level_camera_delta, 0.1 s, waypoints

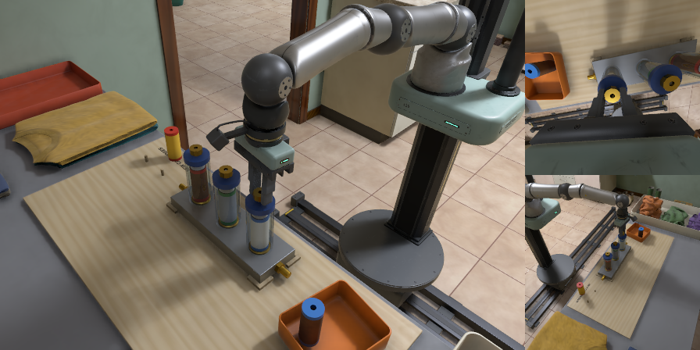R 4 500 570, -3 100 -1, -60 -1 80, 25. Base. Camera 688, 1 63 78, 100 -1 0

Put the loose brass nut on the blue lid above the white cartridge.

R500502500498530498491 B500499500
